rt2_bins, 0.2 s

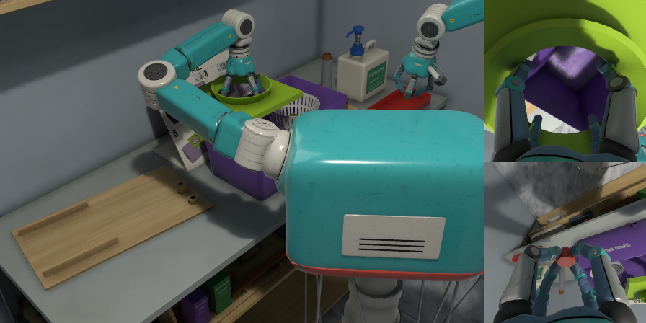R 381 -95 309, 26 12 -96, 30 93 20, 21, tips 0 -17 122, 18 0 122, 0 17 122, -17 0 122. L 444 363 261, 0 1 -100, 72 -69 0, 120, tips 0 66 124, 67 0 124, 0 -68 124, -67 0 124. Base. Camera -936 163 961, 82 13 -55, 12 -99 -5

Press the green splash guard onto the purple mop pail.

0 128 128 128 128 128 128 243 128 129 128 128 128 129 128 128 128 128 128 129 151 98 129 128 129 130 0 128 128 128 128 128 128 128 127 127 127 128 128 128 128 128
